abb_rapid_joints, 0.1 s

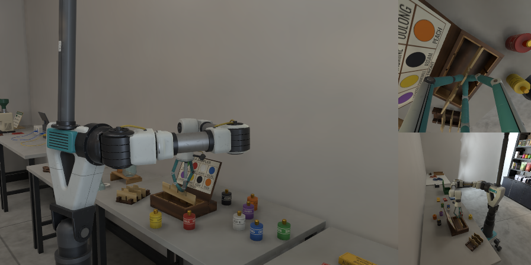R joints 97 41 -94 100 -87 80 70, 525 -77 108, 4 13 -99, -98 20 -2, 1, tips 0 -8 199, 5 4 199, -4 4 199. Torso joints 308. Base. Camera -657 -987 610, 81 56 -16, 57 -82 1
MoveAbsJ [96.9,41.0,-93.8,99.7,-86.7,80.3,69.8], vmax, fine, tool0;
g_MoveTo 0.8;
Set_thumb [0.0,-8.5,198.9];
Set_index [4.6,4.3,198.9];
Set_middle [-3.8,4.2,198.9];
Set_torso [308.1];
Set_base [0.0,0.0,0.0];

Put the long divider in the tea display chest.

MoveAbsJ [96.9,41.4,-93.8,100.6,-86.9,80.3,70.4], vmax, fine, tool0;
g_MoveTo 9.0;
Set_thumb [0.0,6.0,193.4];
Set_index [-11.8,-6.7,190.9];
Set_middle [11.0,-6.8,191.0];
Set_base [0.1,-0.1,0.0];
